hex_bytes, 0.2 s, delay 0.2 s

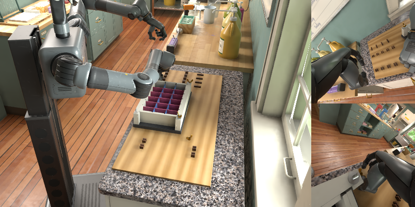R 10 851 1506, 0 100 -1, -37 1 93, 12, tips 17 26 108, 26 66 109, 6 43 74, -13 40 67. L 14 657 1683, 0 100 0, -100 0 -4, 9, tips 17 -29 108, 25 -64 109, 6 -44 75, -13 -40 67. Base. Camera 874, 0 55 84, 100 0 0

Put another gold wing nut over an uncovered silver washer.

7FD801839800800800E04800800800800800800800800800800800800800800800800800800E7E800800800800800800800800800800800800800800800
